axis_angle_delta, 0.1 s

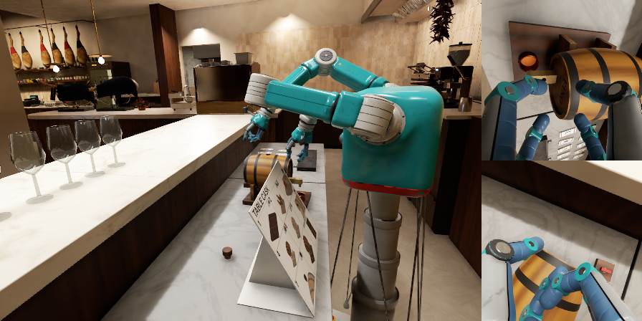R 575 -26 285, 46 34 -82, 0 -92 -38, 56, tips 0 -35 123, -17 0 90, 0 34 123, 0 0 109. L 349 -15 238, 36 -10 -93, 45 89 8, 46, tips 0 29 123, 30 0 123, 0 -29 123, -29 0 123. Base. Camera -48 1062 555, 50 -82 -28, -86 -51 -4

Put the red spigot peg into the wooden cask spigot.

right position: 1.3 -3.0 -0.2; rotation: -0.51 -0.44 0.74 16.2; gripper: 5.6; thumb: 0.0 0.0 0.0; index: -0.1 0.0 -0.7; middle: 0.0 0.0 0.0; ring: 1.0 0.0 -0.8
left position: 0.0 0.0 0.0; gripper: 4.6; thumb: 0.0 0.0 0.0; index: 0.1 0.0 0.0; middle: 0.0 0.0 0.0; ring: -0.1 0.0 0.0
base: 0.0 0.0 0.0
